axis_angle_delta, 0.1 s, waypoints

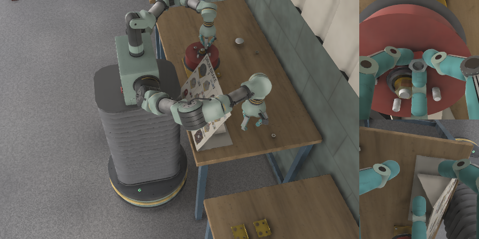R 444 -429 323, 1 1 -100, -93 36 0, 50, tips 0 -33 147, 28 16 147, -28 17 146. L 450 289 146, 0 0 -100, 99 13 0, 13, tips 0 14 146, 13 -8 146, -13 -7 146. Base. Camera -30 -1243 1518, 12 59 -80, 98 -20 0

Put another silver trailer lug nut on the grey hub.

right position: 0.0 0.0 0.0; rotation: -0.62 0.11 0.78 0.2; gripper: 5.0; thumb: 0.0 0.0 0.0; index: 0.0 0.0 0.0; middle: 0.0 0.0 0.0
left position: 0.1 0.1 0.0; rotation: 0.00 0.00 -1.00 35.0; gripper: 0.0; thumb: 0.0 -1.6 -0.9; index: -2.1 1.1 -1.4; middle: 2.1 1.2 -1.4
base: 0.0 0.0 0.0
